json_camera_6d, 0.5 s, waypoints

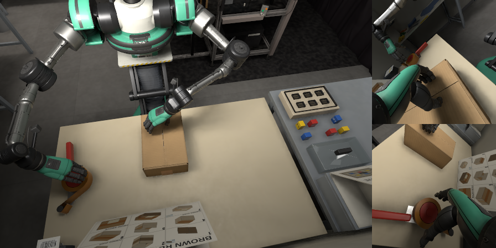R -466 184 817, -23 48 85, 97 15 19, 96, tips 15 -19 120, 21 109 123, 4 111 123, -13 111 119, -28 106 101. L -119 1 921, 0 52 86, 99 -13 8, 53, tips 15 -16 124, 20 -83 125, 4 -83 125, -12 -86 122, -27 -88 109. Base. Camera 1711, 0 -51 -86
{"right": {"position": [-0.466, 0.184, 0.817], "rotation": [0.036, -0.865, 0.500, 0.971, 0.148, 0.186], "gripper": 0.096, "thumb": [0.015, -0.019, 0.120], "index": [0.021, 0.109, 0.123], "middle": [0.004, 0.111, 0.123], "ring": [-0.013, 0.111, 0.119], "little": [-0.028, 0.106, 0.101]}, "left": {"position": [-0.119, 0.001, 0.921], "rotation": [-0.152, -0.846, 0.512, 0.988, -0.128, 0.082], "gripper": 0.053, "thumb": [0.015, -0.016, 0.124], "index": [0.020, -0.083, 0.125], "middle": [0.004, -0.083, 0.125], "ring": [-0.012, -0.086, 0.122], "little": [-0.027, -0.088, 0.109]}, "base": [0.000, 0.000, 0.000]}

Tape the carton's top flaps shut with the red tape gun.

{"right": {"position": [-0.472, 0.189, 0.821], "rotation": [0.034, -0.864, 0.502, 0.969, 0.151, 0.194], "gripper": 0.096, "thumb": [0.014, -0.031, 0.111], "index": [0.021, 0.124, 0.112], "middle": [0.004, 0.125, 0.113], "ring": [-0.013, 0.126, 0.109], "little": [-0.029, 0.121, 0.088]}, "left": {"position": [-0.116, 0.004, 0.930], "rotation": [-0.141, -0.850, 0.507, 0.990, -0.124, 0.067], "gripper": 0.058, "thumb": [0.016, -0.010, 0.124], "index": [0.021, -0.084, 0.125], "middle": [0.004, -0.084, 0.125], "ring": [-0.012, -0.086, 0.122], "little": [-0.027, -0.087, 0.109]}, "base": [0.000, 0.000, 0.000]}
